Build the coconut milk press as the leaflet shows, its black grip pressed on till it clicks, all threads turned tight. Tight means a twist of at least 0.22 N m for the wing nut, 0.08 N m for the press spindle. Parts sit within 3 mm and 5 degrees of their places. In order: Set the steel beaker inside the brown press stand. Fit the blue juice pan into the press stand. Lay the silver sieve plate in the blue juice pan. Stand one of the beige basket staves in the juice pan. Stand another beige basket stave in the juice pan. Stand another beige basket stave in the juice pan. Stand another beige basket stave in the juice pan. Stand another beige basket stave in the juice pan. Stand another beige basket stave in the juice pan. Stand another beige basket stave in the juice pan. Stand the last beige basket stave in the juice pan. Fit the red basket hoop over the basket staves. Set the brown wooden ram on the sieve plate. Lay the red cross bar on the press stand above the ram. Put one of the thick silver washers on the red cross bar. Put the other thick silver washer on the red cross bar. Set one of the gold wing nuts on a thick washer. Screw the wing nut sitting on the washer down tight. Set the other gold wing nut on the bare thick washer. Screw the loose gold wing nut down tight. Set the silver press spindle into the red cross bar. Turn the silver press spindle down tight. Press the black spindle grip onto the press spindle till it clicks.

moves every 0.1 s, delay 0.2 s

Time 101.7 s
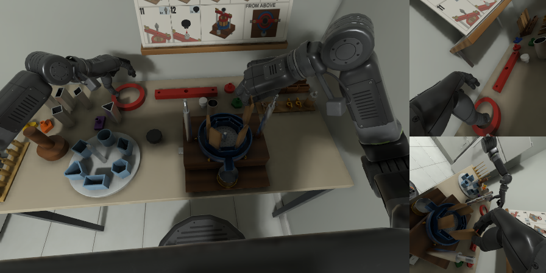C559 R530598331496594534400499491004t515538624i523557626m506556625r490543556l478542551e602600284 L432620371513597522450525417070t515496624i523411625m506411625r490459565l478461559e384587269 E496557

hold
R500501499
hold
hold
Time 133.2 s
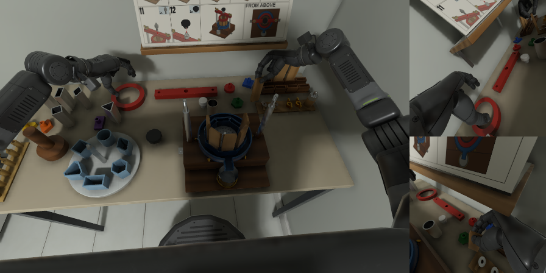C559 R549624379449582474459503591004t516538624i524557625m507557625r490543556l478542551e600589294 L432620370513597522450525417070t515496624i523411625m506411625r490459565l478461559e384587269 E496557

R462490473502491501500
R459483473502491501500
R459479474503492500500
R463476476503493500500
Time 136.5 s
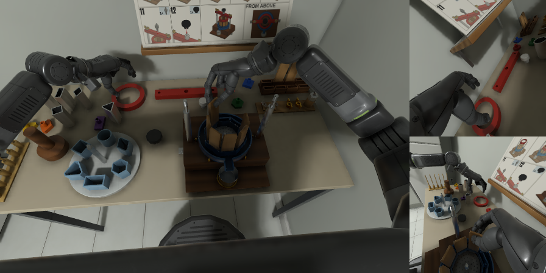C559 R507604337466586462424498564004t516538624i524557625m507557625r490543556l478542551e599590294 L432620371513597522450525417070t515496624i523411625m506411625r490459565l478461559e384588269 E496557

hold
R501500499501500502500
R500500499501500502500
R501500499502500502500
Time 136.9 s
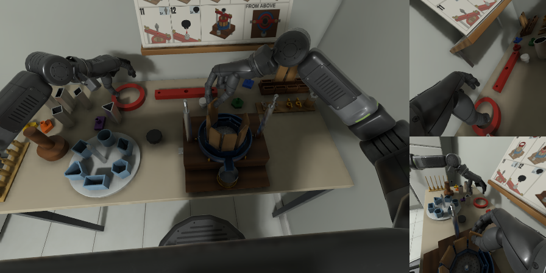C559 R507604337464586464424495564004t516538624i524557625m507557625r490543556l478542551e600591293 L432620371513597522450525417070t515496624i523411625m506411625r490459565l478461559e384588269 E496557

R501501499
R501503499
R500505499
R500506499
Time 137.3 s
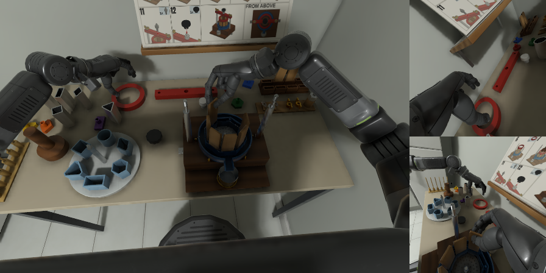C559 R507605337463586466424492564004t516538624i524557625m507557625r490543556l478542551e601592292 L432620371513597522450525417070t515496624i523411625m506411625r490459565l478461559e384588269 E496557

R500506499
R501506499
R501505499
R501505499
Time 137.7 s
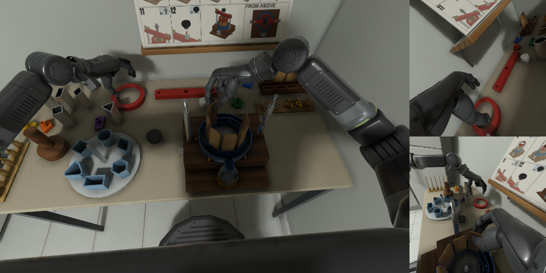C559 R507607337463586466424493564004t516538624i524557625m507557625r490543556l478542551e601593291 L432620371513597522450525417070t515496624i523411625m506411625r490459565l478461559e384588269 E496557

R500505499
R500505499
R500505499
R501505499
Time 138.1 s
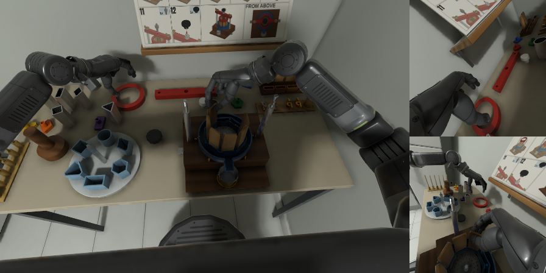C559 R507610337463586466424493564004t516538624i524557625m507557625r490543556l478542551e601594290 L432620371513597522450526417070t515496624i523411625m506411625r490459565l478461559e384588269 E496557

R501505499
R501504499
R500503499m499491495
R501499499
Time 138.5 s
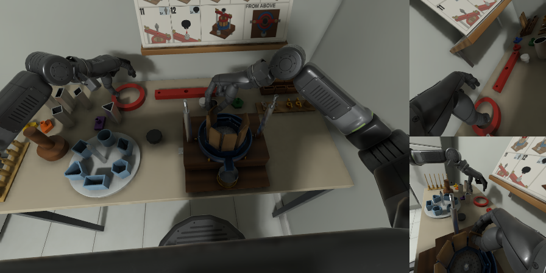C559 R507612337463586466424493564004t516538624i524557625m507557625r490543556l478542551e601595290 L432620371513597522450526417070t515496624i523411625m506411625r490459565l478461559e384588269 E496557

hold
hold
R500499499
hold
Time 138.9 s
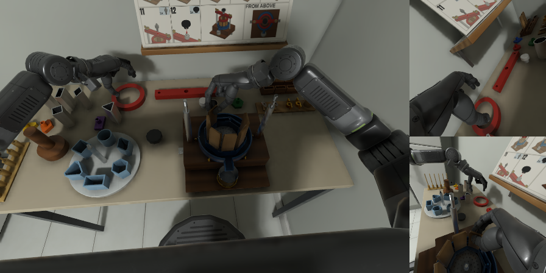C558 R507612337463586466424492564004t516538624i524557625m507557625r490543556l478542551e601595290 L432620371513597522450525417070t515496624i523411625m506411625r490459565l478461559e384588269 E496557

hold
Rt500510497i499495499m499494498
Rt500502499i500499499m500499499
Rt500499500i500501500m500501500
Rt500499500i500502500m500501500
Rt500499500i500502500m500502500
Rt500498500i500502500
Rm500502500
Rt500498500m500501500r500499501l500499501
Rt500498500i500499500r500499502
Rr500499505l501498505
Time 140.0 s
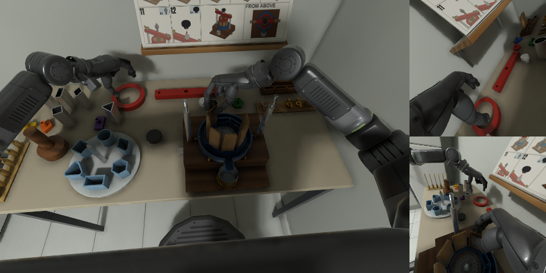C559 R507612337463586466424493564010t515535624i524561625m507560625r490543556l478542551e601595290 L432620371513597522450525417070t515496624i523411625m506411625r490459565l478461559e384588269 E496557

Ri500500501r500499504l501499504
Ri500501500m499501500r500499506
Rr500499505l500499504
Rr500499505l500499504
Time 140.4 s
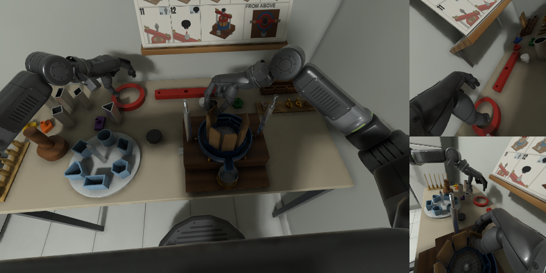C559 R507612337463586466424493564012t515533624i524561626m507560625r490541560l479540555e601595290 L432620371513597522450525417070t515496624i523411625m506411625r490459565l478461559e384588269 E496557

R501493499r500500502
R501486499t500498500i500501500m500501500r500500501
R502484502500501500500i500502500m500502500r500500501
R503489505500503499500t500498500
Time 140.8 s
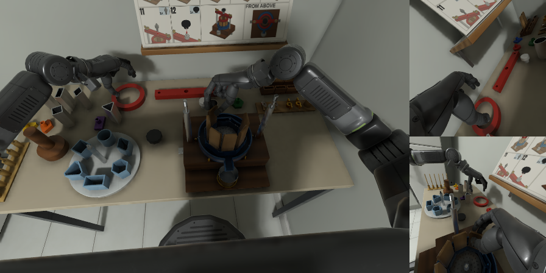C559 R507611337463586466424493564013t515533624i524561625m506561625r490540565l478539559e601595290 L432620371513597522450525417070t515496624i523411625m506411625r490459565l478461559e384588269 E496557

R508497513500506499500
R513505522501508499500
R519513532501509500500
R524519538502510500500
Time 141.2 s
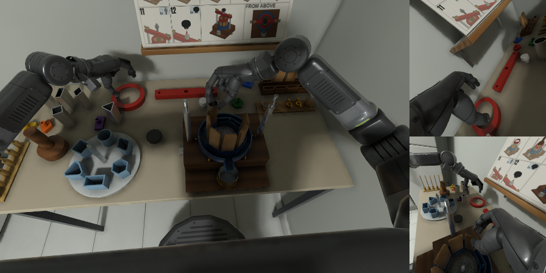C559 R509608341462587468427493568017t515531624i524563625m506563625r490540566l478539559e601593291 L432620371513597522450526417070t515496624i523411625m506411625r490459565l478461559e384588269 E496557

R528522541502510500500
R529525540503511500500
R531526539503511500500
R532527538503512500500
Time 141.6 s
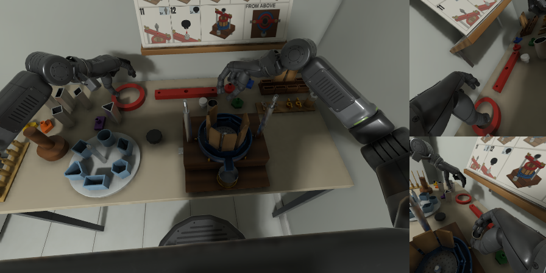C559 R518615356458587475437492577017t515531624i524563625m506563625r490540566l478539559e601593290 L432620371513597522450525417070t515496624i523411625m506411625r490459565l478461559e384588269 E496557

R535524538503512499500
R536520536504512499500
R537514535504511498500
R537510533503511498500
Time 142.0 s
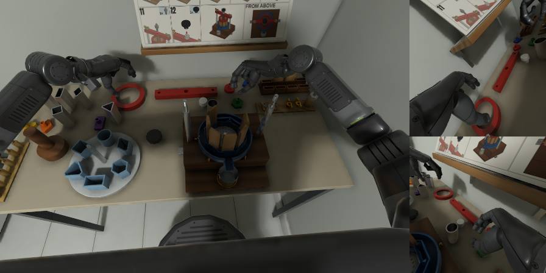C559 R531626372455588485450489586017t515531624i524563625m506563625r490540566l478539559e600595290 L432620371513597522450525417070t515496624i523411625m506411625r490459565l478461559e384588269 E496557

R538503532503511498500
R541500532503511498500
R543496531503511497500
R545492532503512497500
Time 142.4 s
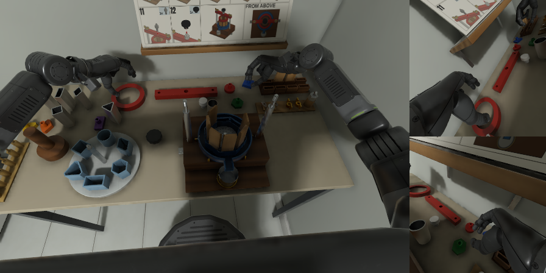C559 R546630386455589495462487592017t515531624i524563625m506563625r490540566l478539559e599594291 L432620371513597522450525417070t515496624i523411625m506411625r490459565l478461559e384588269 E496557

R546489530502513497500
R546487528502513496500
R542487523502511496500
R537489518503510497500
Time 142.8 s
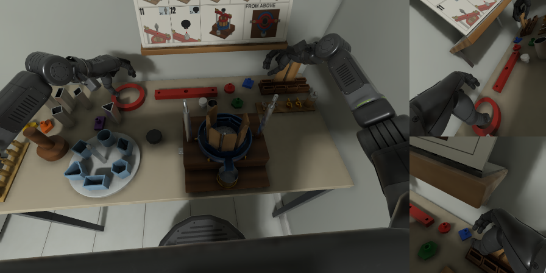C559 R564627399458591504478485596017t515531624i524563625m506563625r490540566l478539559e598590296 L432620371513597522450525417070t515496624i523411625m506411625r490459565l478461559e384588269 E496557

R529492513502508497500
R521494509501505498500
R510496504501502499500
R504498501501501499500
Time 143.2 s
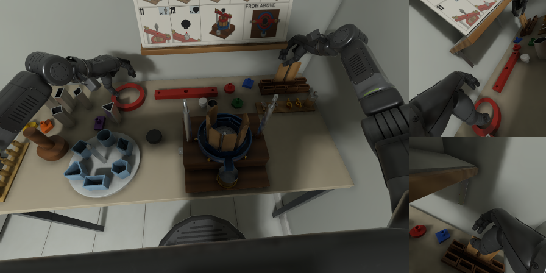C559 R578624406463592512489483598017t515531624i524563625m506563625r490540566l478539559e597585299 L432620370513597522450525417070t515496624i523411625m506411625r490459565l478461559e384588269 E496557

hold
hold
hold
hold
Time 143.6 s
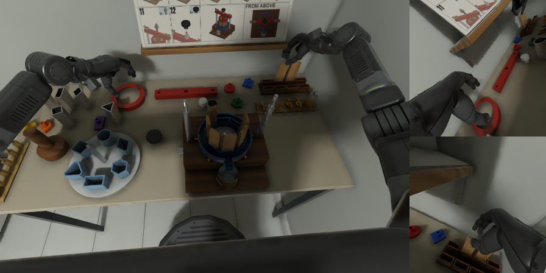C559 R580623407464593513490483598017t515531624i524563625m506563625r490540566l478539559e597583300 L432620370513597522450525417070t515496624i523411625m506411625r490459565l478461559e384588269 E496557

hold
R498498499e502497500
hold
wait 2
R501506497500501500500
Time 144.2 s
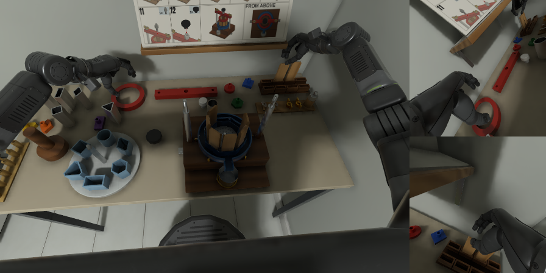C559 R579623407464593513490483598017t515531624i524563625m506563625r490540566l478539559e598583300 L432620370513597522450525417070t515496624i523411625m506411625r490459565l478461559e384587269 E496557

R501512496
R501516497
R500512499
R500508499
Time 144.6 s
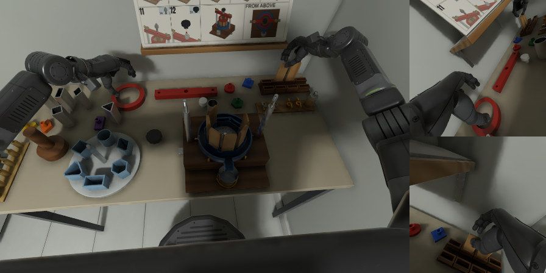C559 R580626406465593513491483598017t515531624i524563625m506563625r490540566l478539559e598584299 L432620370513597522450525417070t515496624i523411625m506411625r490459565l478461559e384587269 E496557

hold
hold
Rt500503500i500498500m500498500
Rt500505500i500496500m500495500
Rt500505500
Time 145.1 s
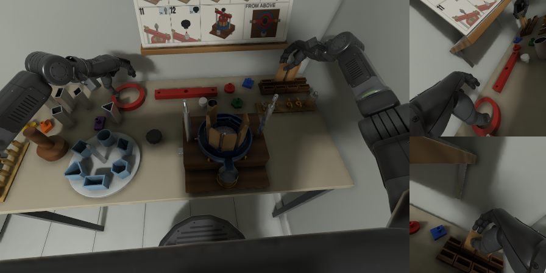C559 R580629406465593513491483598017t515531624i524563625m506563625r490540566l478539559e597585299 L432620370513597522450525417070t515496624i523411625m506411625r490459565l478461559e384587269 E496557

Rt500505500i500496500m500495500
Rt500504500i500496500m500495500
Rt500501500i500496500m500495500
Rt500504498i499499499m500499499
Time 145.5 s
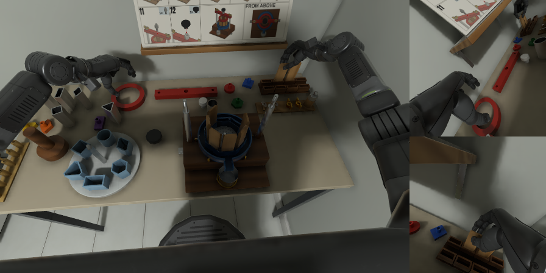C559 R580629406465593513491483598008t515536625i524559625m506558625r490540566l478539559e597585299 L432620370513597522450525417070t515496624i523411625m506411625r490459565l478461559e384587269 E496557

Rt501511496i499497498m500497497r500500498l501501498
Rt502518493i498495497m500495496r500500497
Ri499493498m500493497l501501497
Rm499493497r500500497
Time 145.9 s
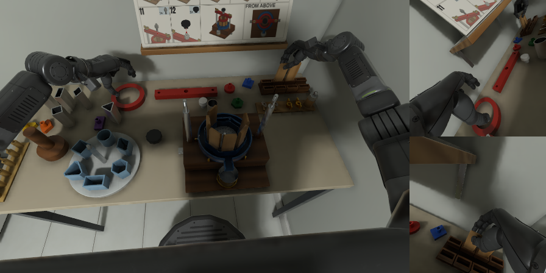C559 R580629406465593513491483598005t515537624i524558625m506557625r490540565l479539558e597585299 L432620370513597522450525417070t515496624i523411625m506411625r490459565l478461559e384587269 E496557

Rr500500497l500500498
Rt501515495r500500497l500500498
Ri498493497r500500497l500500498
hold
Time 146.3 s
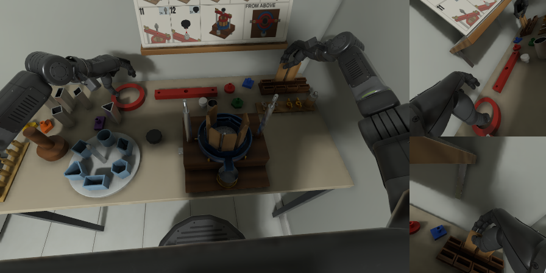C559 R580629406465593513491483598004t515538624i524558625m506557625r490540562l479540556e597585299 L432620370513597522450525417070t515496624i523411625m506411625r490459565l478461559e384587269 E496557

Rr500501497l500501498
R500493499
R500485499
R499477500501500501500r499501498l500501498
R497473499502500502500
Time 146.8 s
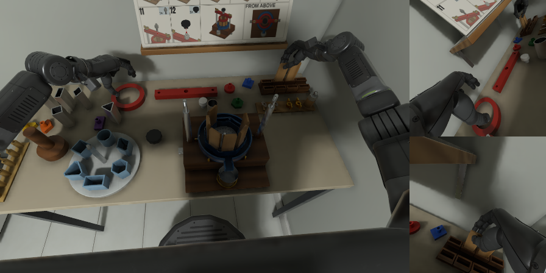C559 R580629406465593513491483598004t515538624i523558625m506557625r490541558l479541553e597585299 L432620370513597522450525417070t515496624i523411625m506411625r490459565l478461559e384587269 E496557

R493475498505500503500
R485482495508500505500r500502499
R474493490510501507500
R464500483511503507500
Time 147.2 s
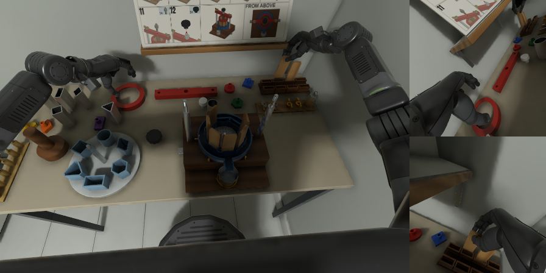C559 R579620407463591516491480598004t515538624i523558625m506557625r490542556l478542551e600584298 L432620370513597522450525417070t515496624i523411625m506411625r490459565l478461559e384587269 E496557

R459505476510504506500
R459508470508505505500
R463508468505505504500
R468507468503504502500
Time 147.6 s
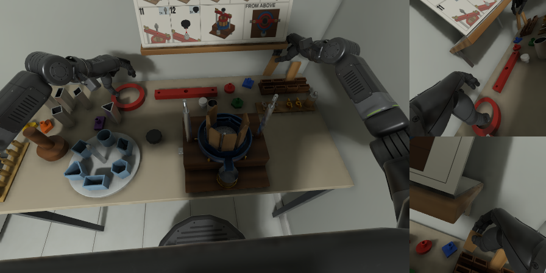C559 R566619401456585529497466594004t515538624i523558625m506557625r490543556l478542551e604592288 L432620370513597522450525417070t515496624i523411625m506411625r490459565l478461559e383587269 E496557

R470503466501504501500
R470500463499504500500
R469494461497503500500
R472487465496502499500
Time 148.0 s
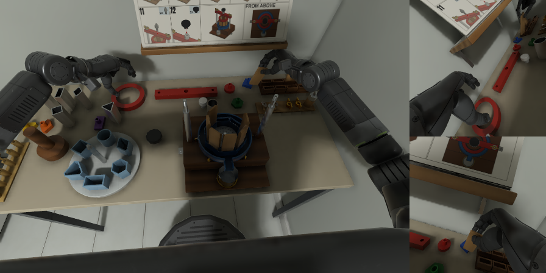C559 R553622389456582536504461592004t515538624i523558625m506557625r490543556l478542551e605602278 L432620371513597522450525417070t515496624i523411625m506411625r490459565l478461559e384587269 E496557

R474481469494500498500
R475477471493498497500
R474473472493497497500
R474471472492497496500
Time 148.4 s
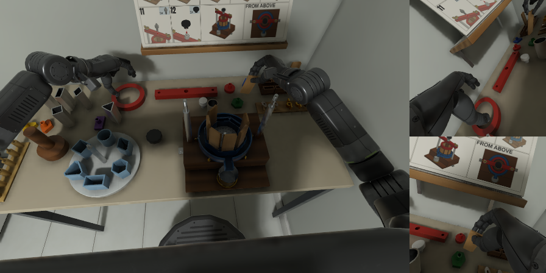C558 R541618376458584534507466594004t515538624i523558625m506557625r490543556l478542551e602608273 L432620371513597522450526417070t515496624i523411625m506411625r490459565l478461559e384588269 E496557

R473470469492496496500e495489520
R470471464491495496500
R470475460492495497500
R470480457494494498500
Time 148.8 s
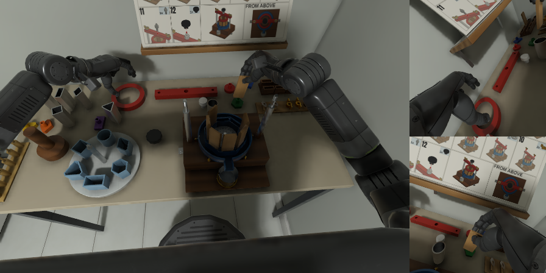C559 R531608364461589523501475597004t515538624i523558625m506557625r490543556l478542551e601605279 L432620371513597522450525417070t515496624i523411625m506411625r490459565l478461559e384588269 E496557

R475488460497495498500
R480495465499496499500t500514495
R487502476
R493508486
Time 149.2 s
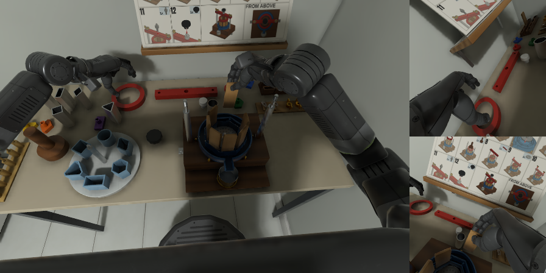C559 R520600348463592513494483598004t515538624i523558625m506557625r490543556l478542551e597604284 L432620371513597522450525417070t515496624i523411625m506411625r490459565l478461559e384588269 E496557

R498510494
R500506498500499500500
hold
hold
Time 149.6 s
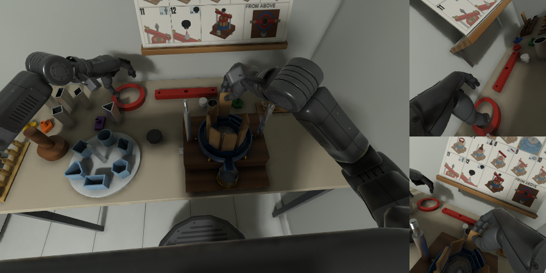C558 R516603341463592513492483598004t514538624i523558625m506557625r490543556l478542551e595607282 L432620371513597522450525417070t515496624i523411625m506411625r490459565l478461559e384588269 E496557

hold
hold
R501499499
hold
hold
R501499499
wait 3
R501500499499501500500
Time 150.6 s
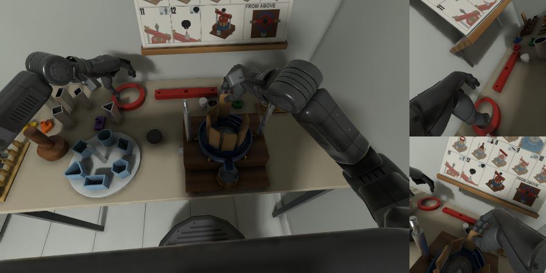C558 R516603341463592512491483598004t514538624i523558625m506557625r490543556l478542551e596607282 L432620371513597522450526417070t515496624i523411625m506411625r490459565l478461559e384588269 E496557

R500500499498501499500
R500500499
R500500499499500499500
R501502499
R501503499499500500500
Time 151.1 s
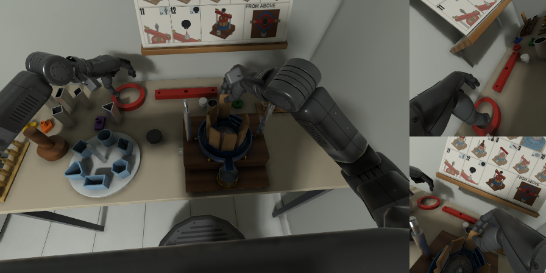C558 R516604341464593511492485599004t514538624i523558625m506557625r490543556l478542551e595607283 L432620371513597522450525417070t515496624i523411625m506411625r490459565l478461559e384588269 E496557

R501505499
R501505499t501514495m500492496
R501505499
R500505499
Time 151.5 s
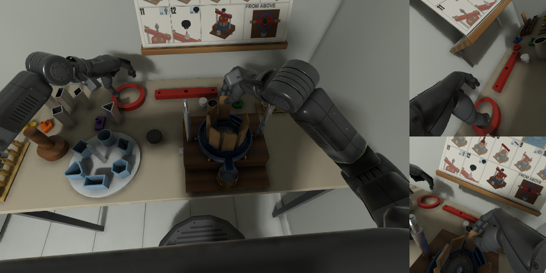C558 R516605341464593510492486599004t514538624i523558625m506557625r490543556l478542551e595607282 L432620371513597522450526417070t515496624i523411625m506411625r490459565l478461559e384588269 E496557

R500505499
R500505499
R501505499
R501505499
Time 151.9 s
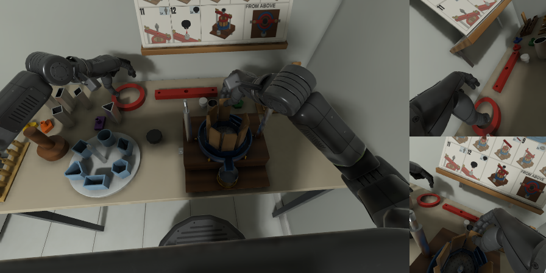C558 R516608341464593510492486599004t515538624i523558625m506557625r490543556l478542551e595608281 L432620371513597522450526417070t515496624i523411625m506411625r490459565l478461559e384588269 E496557

R501505499
R501505499
R501505499
R500504499
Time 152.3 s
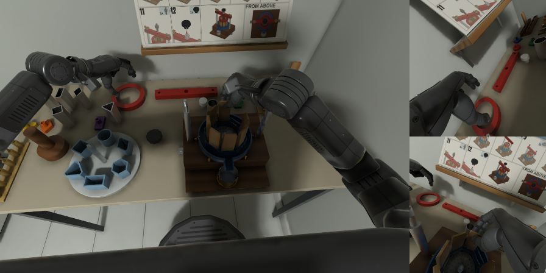C558 R516610341464593510492486599004t515538624i523558625m506557625r490543556l478542551e596609279 L432620371513597522450526417070t515496624i523411625m506411625r490459565l478461559e384588269 E496557

R500504499
R500503499
hold
hold
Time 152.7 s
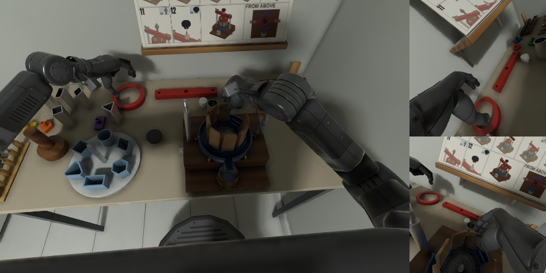C558 R516612341464593510492486599004t515538624i523558625m506557625r490543556l478542551e596609278 L432620371513597522450526417070t515496624i523411625m506411625r490459565l478461559e384588269 E496557

hold
Rt501507498i500497499m500496498
Rt499500500i500499500m500499500
Rt500499500i500501500m500501500
Rt500499500i500502500m500502500
Rt500499500
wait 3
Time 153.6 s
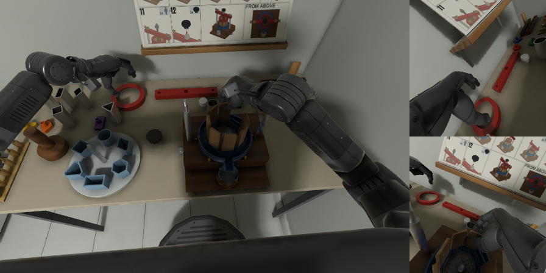C558 R516613341464593510492486599009t515536624i523560625m506559625r490543556l478542551e596609278 L432620371513597522450525417070t515496624i523411625m506411625r490459565l478461559e384588269 E496557

R501491499i500498500
R502481500500500499500t500497500i500501500m500502500r500499502l500499501
R506468506500500498500t500496500i500502500m500503500r500498504l500498504
R511461513499501496500t500496500i500503500m500503500r500499503l500499503e498477530
R518457522498502495500m500502500r500498506l501499505
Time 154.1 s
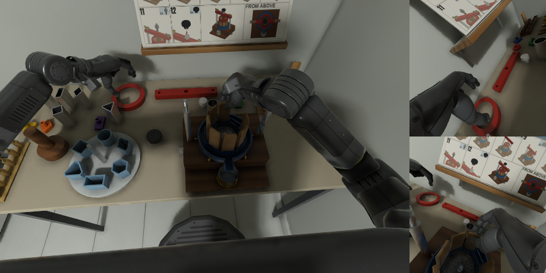C558 R516608341465593510492487599011t515534624i523560625m506560625r490543557l478541551e596609279 L432620371513597522450526417070t515496624i523411625m506411625r490459565l478461559e384588269 E496557

R523455527497502494500i500502500l501499504
R528455530496502494500r500500504l501499504
R531458530496501494500r500500502
R535460530495501494500r500500502l500500502
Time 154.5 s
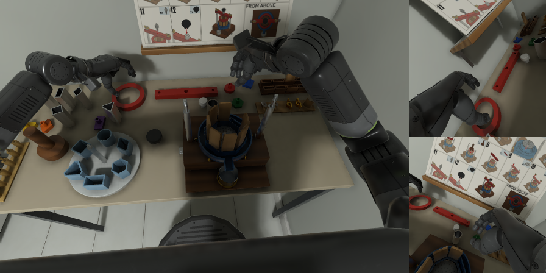C559 R524592350472596508493490599016t515531624i523563625m506562625r490540563l479539557e595598291 L432620371513597522450525417070t515496624i523411625m506411625r490459565l478461559e384588269 E496557

R537463529495501495500
R540465529496501496500r500500502
R543468529496500496500
R546473529496500496500
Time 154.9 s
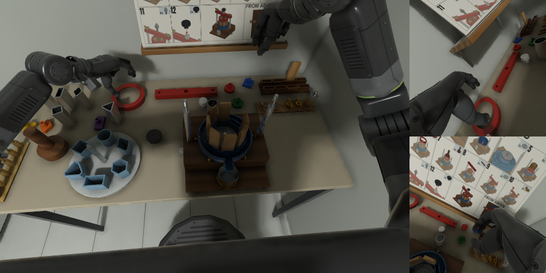C559 R538577362479598501494498600017t515531624i523563625m506562625r490541565l478539559e596584300 L432620371513597522450526417070t515496624i523411625m506411625r490459565l478461559e384587269 E496557

R548480530497500496500
R547492530498499496500
R546502530498499496500
R543513530499499496500
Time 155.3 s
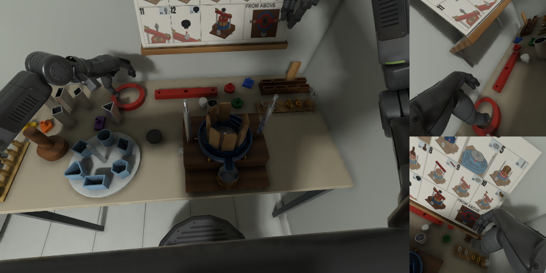C559 R556568374484599496494503600017t515531624i523563625m506562625r490541566l478539559e598573304 L432620371513597522450526417070t515496624i523411625m506411625r490459565l478461559e384587269 E496557

R539521529500499497500
R535530529501499497500
R532538528501499497500
R528544527501499496500
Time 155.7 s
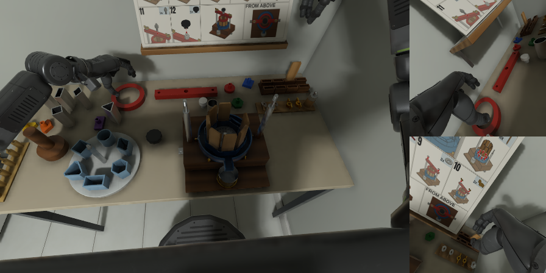C559 R572573386488599493492506600017t515531624i523563625m506562625r490541566l478539559e600569304 L432620370513597522450525417070t515496624i523411625m506411625r490459565l478461559e384587269 E496557

R524548525502499496500
R520551523
R517553521503500497500
R515553519503500496500
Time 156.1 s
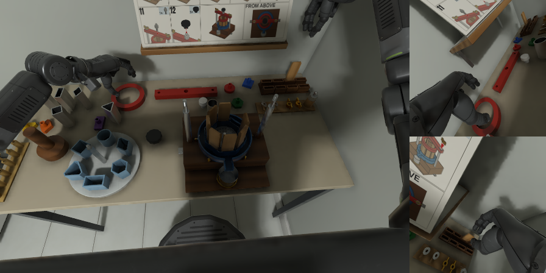C559 R583591397493600494491505599017t515531624i523563625m506562625r490541566l478539559e598571304 L432620370513597522450525417070t515496624i523411625m506411625r490459565l478461559e384587269 E496557

R512551517504499496500
R510547514503500496500
R508540511503500497500
R506530508503500497500
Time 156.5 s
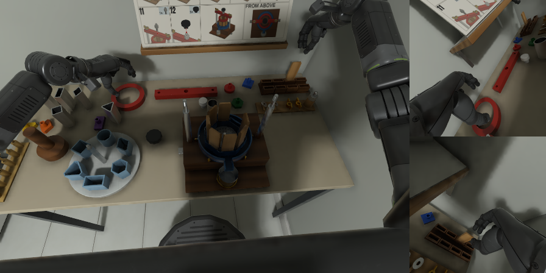C559 R590611404497600497490502599017t515531624i523563625m506562625r490541566l478539559e594575305 L432620370513597522450525417070t515496624i523411625m506411625r490459565l478461559e384587269 E496557

R503519505
R501508502
R500502500
hold
